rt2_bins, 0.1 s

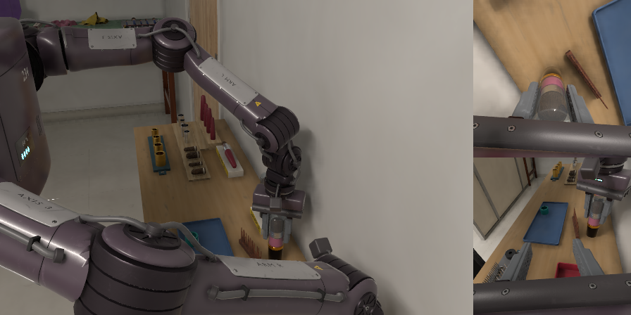R 536 -88 155, -33 87 -37, 93 36 0, 56. L 587 123 73, -1 0 -100, -92 40 1, 38. Base. Camera 385 -673 718, 12 87 -47, 99 -13 0

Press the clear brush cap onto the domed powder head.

0 128 128 128 128 128 128 125 127 128 122 128 128 128 173 128 128 128
